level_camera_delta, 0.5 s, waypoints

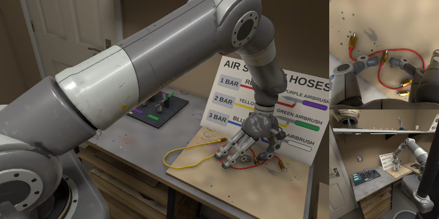R 331 581 590, 1 98 -21, -98 -4 -21, 27, tips 0 -26 158, 30 125 157, 0 24 160, -30 124 157. Camera 1498, 2 55 84, 100 -3 0

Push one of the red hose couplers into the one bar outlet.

R500502500500500499486t500506500m500491499r500501498
